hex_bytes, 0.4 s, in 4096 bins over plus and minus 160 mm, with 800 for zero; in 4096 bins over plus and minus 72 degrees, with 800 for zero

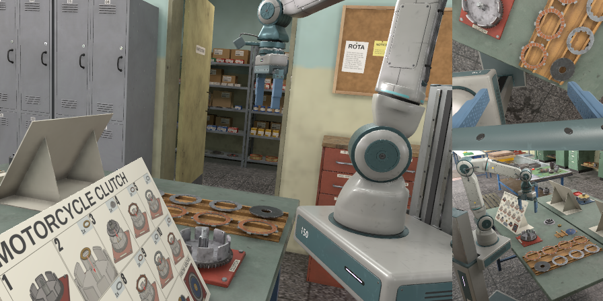R 110 43 1017, 0 100 0, -25 0 97, 110. Base. Camera 415, 1 17 98, 100 -8 0

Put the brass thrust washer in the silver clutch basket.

7F4803801800800800000842801842
